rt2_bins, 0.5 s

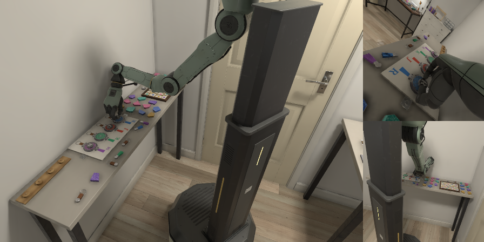R 508 354 25, -4 5 -100, -65 75 6, 14, tips 22 33 129, 23 78 131, 8 54 75, -13 52 67. Base. Camera -522 680 787, 64 -48 -60, -58 -81 3

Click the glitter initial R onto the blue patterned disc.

0 124 127 125 128 128 125 255 129 135 125 129 122 125 128 127 129 128 128 129 128 128 128
